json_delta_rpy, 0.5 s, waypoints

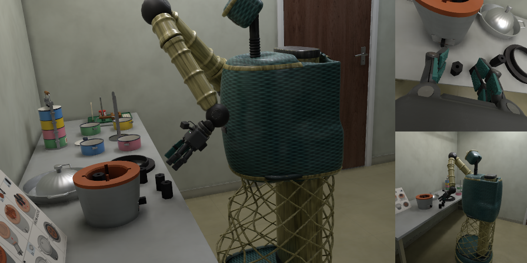R 447 139 144, 76 -9 -64, -11 -99 0, 62. Base. Camera 686 1503 639, -23 -93 -27, -96 26 -8

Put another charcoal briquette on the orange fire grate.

{"arm": {"position": {"x": -12.4, "y": -2.1, "z": -13.8}, "rotation": {"roll": 0.0, "pitch": 0.0, "yaw": 3.0}}}
